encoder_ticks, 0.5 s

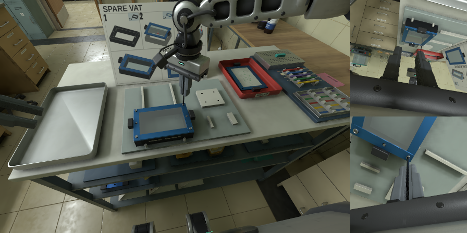R joints 110 27 -113 93 -73 76 -71, 463 -104 109, 0 0 -100, 75 67 -1, 3. L joints 80 87 -76 114 137 -71 -69, 352 246 183, 1 -77 -63, 100 2 0, 24. Torso joints 394. Base. Head -10 50. Camera 116 -13 412, 63 -11 -77, -17 -99 0
3296,2351,761,3110,1222,2912,1241,3,2960,3041,1179,3346,3610,1236,1264,24,394,0,0,2048,1938,2621

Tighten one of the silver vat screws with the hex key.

3326,2346,725,3119,1246,2884,1498,0,2961,3040,1180,3345,3610,1234,1266,24,393,0,0,2048,1938,2621
